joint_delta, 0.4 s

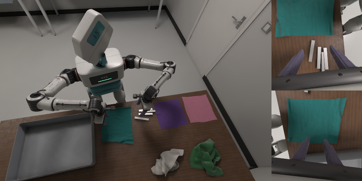R joints 121 29 -102 102 119 -83 4, 416 -71 962, 2 11 -99, 91 -41 -3, 46. L joints 108 52 -90 108 112 -93 -41, 412 188 941, -3 -17 -98, -99 16 0, 88. Torso joints 249. Base. Camera 752 -38 1888, -46 23 -86, 35 93 6

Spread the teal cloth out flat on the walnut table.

R479488496550487525532482 L482438495517489522564460 B500500500
